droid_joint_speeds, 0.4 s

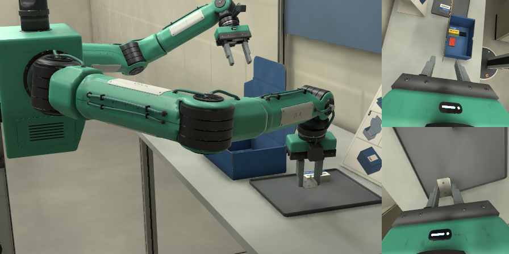R joints 81 55 -87 87 92 -78 -48, 649 -356 71, 4 17 -98, 98 -19 1, 31. L joints 76 37 -47 73 100 -97 -53, 706 222 280, 2 -61 -79, -100 -1 -2, 50. Torso joints 633. Base. Camera -36 -1608 602, 29 92 -27, 95 -30 -3

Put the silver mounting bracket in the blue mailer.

[0.11, -0.18, -0.02, 0.34, -0.15, 0.00, 1.25, 0.81, 0.00, 0.00, 0.00, 0.00, 0.00, 0.00, 0.00, 0.54, 0.000, 0.000, 0.000, 0.000]
